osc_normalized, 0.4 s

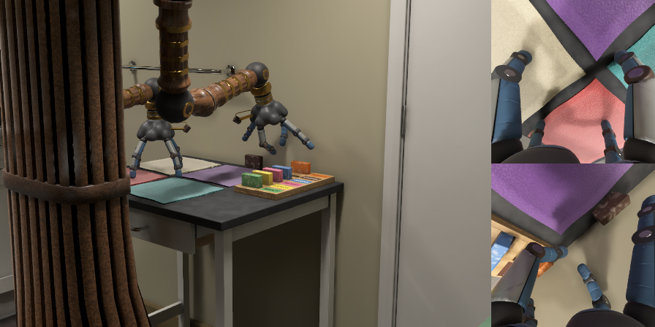R 704 -74 926, 41 0 -91, 91 2 41, 35, tips 0 -28 179, 144 0 160, 0 27 178, -145 0 158. L 428 253 843, 0 0 -100, 0 -100 0, 195, tips 0 110 179, 110 0 179, 0 -110 179, -110 0 179. Base. Camera -1085 -1470 1327, 74 64 -20, 65 -76 0

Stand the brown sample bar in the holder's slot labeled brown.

[0.019, 0.478, -0.007, -0.001, -0.132, -0.020, 0.63, 0.000, 0.000, 0.000, 0.004, 0.000, -0.006, 0.000, 0.000, 0.000, -0.007, 0.000, -0.005, 0.000, 0.000, 0.000, 0.000, 0.000, 0.000, -1.00, 0.000, 0.000, 0.000, 0.000, 0.000, 0.000, 0.000, 0.000, 0.000, 0.000, 0.000, 0.000, 0.000, 0.000, 0.000]
